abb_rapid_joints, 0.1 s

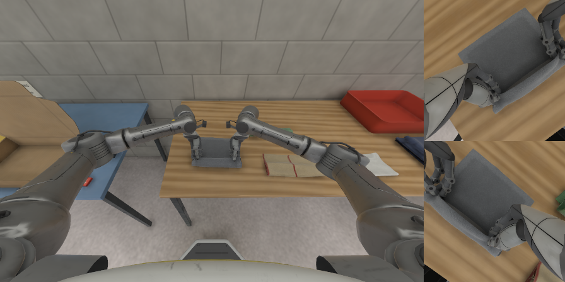R joints 49 38 -55 101 71 -91 61, 547 -112 40, -70 8 -71, 72 12 -69, 1, tips 17 40 136, 25 55 136, 7 59 135, -11 53 129. L joints 56 36 -64 98 75 -85 64, 553 75 39, -70 -7 -71, -72 13 69, 0, tips 18 -50 133, 27 -64 136, 7 -64 133, -11 -55 129. Torso joints 747. Base. Head 0 49. Camera 135 0 643, 66 0 -75, 0 -100 0
T_ROB_R: MoveAbsJ [48.9,37.9,-55.4,100.6,71.4,-91.2,61.3], vmax, fine, tool0;
T_ROB_R: g_MoveTo 1.1;
T_ROB_R: Set_thumb [16.6,39.8,135.6];
T_ROB_R: Set_index [24.6,54.8,135.8];
T_ROB_R: Set_middle [6.7,59.4,135.1];
T_ROB_R: Set_ring [-11.5,53.4,129.0];
T_ROB_L: MoveAbsJ [55.7,36.4,-63.8,97.8,74.9,-85.2,64.4], vmax, fine, tool0;
T_ROB_L: g_MoveTo 0.0;
T_ROB_L: Set_thumb [18.5,-49.8,133.3];
T_ROB_L: Set_index [26.9,-63.8,135.8];
T_ROB_L: Set_middle [6.6,-64.1,133.4];
T_ROB_L: Set_ring [-11.0,-55.2,129.1];
Set_torso [747.1];
Set_base [0.0,0.0,0.0];
Set_head [0.1,48.6];

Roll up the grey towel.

T_ROB_R: MoveAbsJ [50.0,36.4,-55.7,96.3,73.4,-92.1,58.9], vmax, fine, tool0;
T_ROB_R: g_MoveTo 0.0;
T_ROB_R: Set_thumb [21.7,79.9,115.6];
T_ROB_R: Set_index [19.9,33.7,125.5];
T_ROB_R: Set_middle [5.8,47.9,129.8];
T_ROB_R: Set_ring [-11.5,53.2,128.9];
T_ROB_L: MoveAbsJ [56.3,34.8,-63.7,93.5,77.3,-85.9,61.9], vmax, fine, tool0;
T_ROB_L: Set_thumb [22.5,-80.1,116.1];
T_ROB_L: Set_index [21.7,-42.0,126.7];
T_ROB_L: Set_middle [5.6,-59.7,131.8];
T_ROB_L: Set_ring [-11.0,-55.0,129.0];
Set_base [0.1,0.0,0.0];
